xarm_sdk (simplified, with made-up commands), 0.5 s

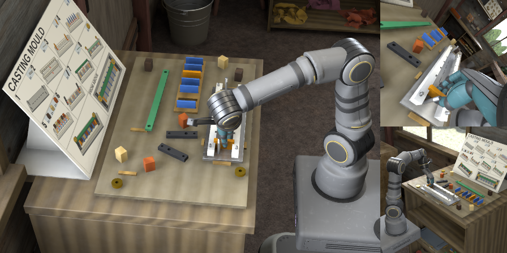R 376 45 51, 0 7 -100, -16 -99 -7, 7, tips 11 27 104, 20 46 105, 6 48 103. Base. Camera 360 1114 1112, 7 -72 -69, -100 -9 -1
arm.set_servo_cartesian([376.3, 44.7, 51.5, -176.2, 0.8, -9.0])
arm.set_gripper_position(75)
arm.move_thumb(11.4, 27.1, 103.9)
arm.move_index(20.3, 45.9, 105.3)
arm.move_middle(6.3, 47.7, 102.9)
base.move(0.0, 0.0, 0.0)

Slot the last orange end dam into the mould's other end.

arm.set_servo_cartesian([380.7, 31.4, 82.5, -176.2, 0.8, -8.4])
arm.set_gripper_position(189)
arm.move_thumb(12.1, 24.4, 104.9)
arm.move_index(20.5, 54.5, 105.4)
arm.move_middle(5.7, 55.0, 104.9)
base.move(0.0, -0.1, 0.0)
